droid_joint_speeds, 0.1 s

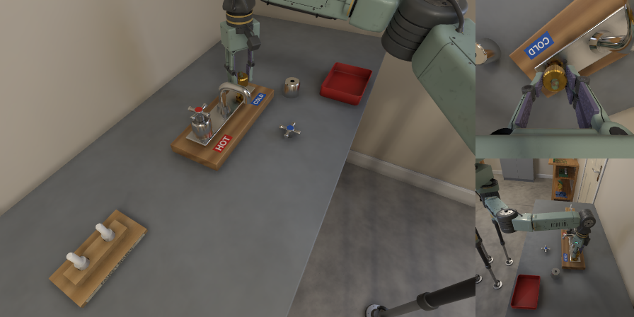R joints 53 99 -87 65 -83 96 -140, 825 -217 847, 0 0 -100, 45 89 0, 39. Torso joints 573. Base. Camera 445 286 1243, 40 -50 -77, -80 -60 -3

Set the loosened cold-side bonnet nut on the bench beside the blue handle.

[0.00, 0.00, 0.00, 0.00, 0.00, -0.01, -0.04, 0.75, 0.000, 0.000, 0.000, 0.00]
